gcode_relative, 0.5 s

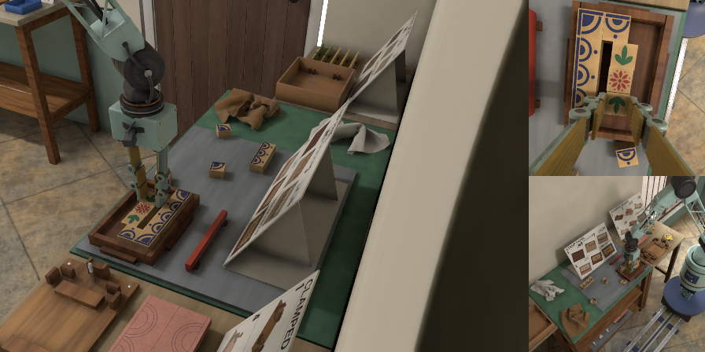R 537 -384 893, 0 0 -100, 0 100 0, 38. Base. Camera -201 -897 1645, 75 24 -61, 35 -93 7

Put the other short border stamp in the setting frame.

G91 G1 X-0.3 Y0.1 Z2.3 A0.0 B0.6 C0.0 S53.3
